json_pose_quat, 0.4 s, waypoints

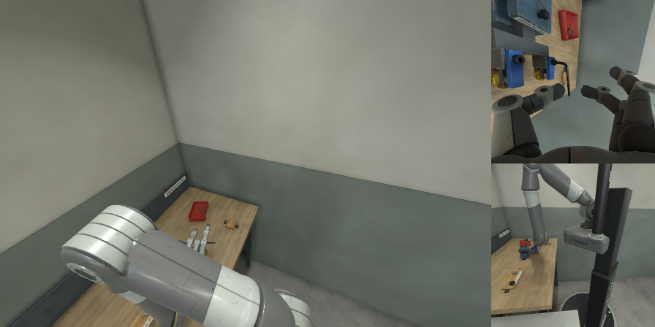R 491 105 165, 79 -49 -38, 27 -29 92, 26, tips 0 -26 158, 30 74 179, 0 24 161, -30 126 155. Base. Camera 17 116 937, 73 -39 -56, -47 -88 0
{"arm": {"position": [0.491, 0.105, 0.165], "rotation": [0.471, 0.746, 0.366, 0.295], "gripper": 0.026, "thumb": [0.000, -0.026, 0.158], "index": [0.030, 0.074, 0.179], "middle": [0.000, 0.024, 0.161], "ring": [-0.030, 0.126, 0.155]}, "base": [0.000, 0.000, 0.000]}

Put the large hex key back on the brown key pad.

{"arm": {"position": [0.479, 0.069, 0.141], "rotation": [0.591, 0.631, 0.332, 0.377], "gripper": 0.027}}
